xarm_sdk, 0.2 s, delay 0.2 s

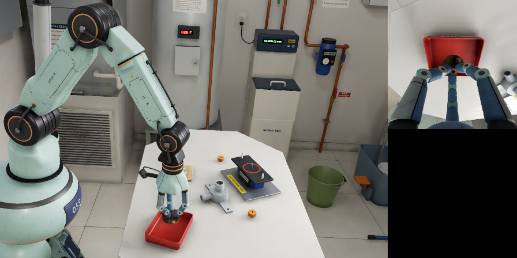R 412 -105 80, 0 0 -100, 70 71 0, 9, tips 0 -11 147, 13 8 147, -10 6 146. Base. Camera 474 -980 807, -1 89 -45, 100 4 5
arm.set_servo_cartesian([411.9, -105.1, 80.5, 179.9, 0.3, 135.3])
arm.set_gripper_position(55)
arm.move_thumb(0.0, -11.3, 146.6)
arm.move_index(13.1, 8.0, 146.9)
arm.move_middle(-9.6, 5.6, 145.8)
base.move(0.0, 0.0, 0.0)

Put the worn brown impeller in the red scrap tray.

arm.set_servo_cartesian([409.7, -104.0, 53.6, 179.7, -0.1, 135.8])
arm.set_gripper_position(0)
arm.move_thumb(1.0, -0.3, 140.7)
arm.move_index(-2.6, -2.2, 137.1)
arm.move_middle(0.4, 0.6, 140.8)
base.move(0.1, 0.0, 0.0)
